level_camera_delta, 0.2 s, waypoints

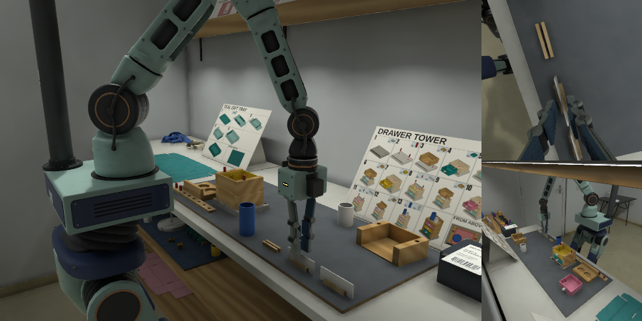R 133 401 807, 1 100 -1, 84 0 54, 19. Base. Camera 466, 0 24 97, 100 1 0

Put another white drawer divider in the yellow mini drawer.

R499516500500500500500 B500500500
